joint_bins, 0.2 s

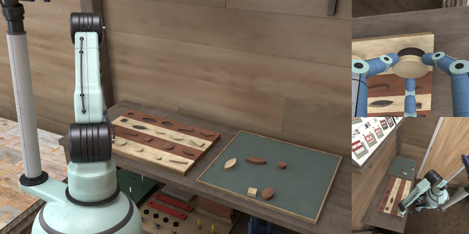R joints -42 34 104 -8 37 -6, 352 337 75, 0 0 -100, 58 81 0, 41, tips 0 -29 147, 24 14 146, -25 14 147. Torso joints 286. Base. Camera -700 -723 904, 75 47 -48, 52 -86 -3

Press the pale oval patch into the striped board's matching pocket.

128 128 128 128 128 128 48 128 128 128 128 128 128 128 128 128 128 128 128 128
